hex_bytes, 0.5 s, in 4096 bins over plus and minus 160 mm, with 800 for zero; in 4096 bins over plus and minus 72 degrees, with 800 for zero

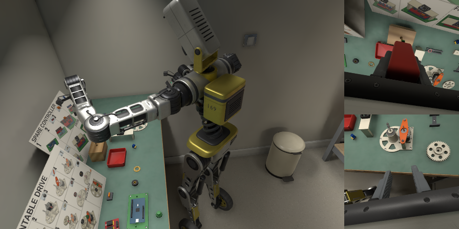R -95 765 1157, -64 73 -24, -34 1 94, 42. L -449 660 830, 0 100 0, -9 0 100, 42. Base. Camera 902, -3 61 79, 100 6 0

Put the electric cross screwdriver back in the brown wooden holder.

8008008008008008009F380180295A800800800B49800800800
